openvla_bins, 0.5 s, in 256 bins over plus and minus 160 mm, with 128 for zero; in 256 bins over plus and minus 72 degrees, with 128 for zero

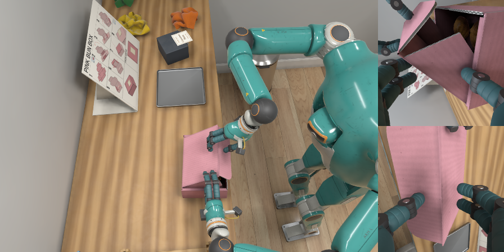R 100 71 1079, -46 48 75, -89 -25 -39, 42, tips 0 -30 146, 12 29 146, -12 29 147. L 61 187 1063, -12 -65 75, -6 76 65, 60, tips 0 35 144, 12 -44 146, -12 -40 147. Base. Camera 1115, -5 -54 -84

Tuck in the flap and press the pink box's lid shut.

119 146 153 128 132 127 85 128 128 128 128 128 128 128 128 128 128 128 128 128 128 128 192 128 132 126 128 127 128 128 128 128 128 128 128
